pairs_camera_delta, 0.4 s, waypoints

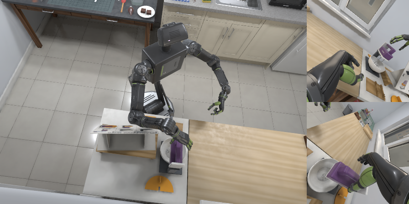R 164 257 1202, -11 66 74, 99 13 3, 92, tips 15 -7 124, 21 101 126, 4 100 126, -12 101 122, -28 100 104. L 439 73 1485, -89 46 4, -40 -82 40, 15, tips 15 -26 124, 15 -68 125, 6 -43 74, -10 -40 66, -21 -39 59. Base. Camera 2295, 8 -45 -89

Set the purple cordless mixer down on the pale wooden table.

R: position x=-44 y=+28 z=+2 rotation rx=+2.3 ry=+5.5 rz=+6.2 grip=-1 thumb thumb_x=+0 thumb_y=+0 thumb_z=+0 index index_x=+0 index_y=+0 index_z=+0 middle middle_x=+0 middle_y=+0 middle_z=+0 ring ring_x=+0 ring_y=+0 ring_z=+0 little little_x=+0 little_y=+0 little_z=+1 | L: position x=+0 y=+0 z=+0 grip=+1 thumb thumb_x=+0 thumb_y=+0 thumb_z=+0 index index_x=+0 index_y=+0 index_z=+0 middle middle_x=+0 middle_y=+0 middle_z=+0 ring ring_x=+0 ring_y=+0 ring_z=+0 little little_x=+0 little_y=+0 little_z=+0 | base forward=+0 left=+0 turn_left=+0.0
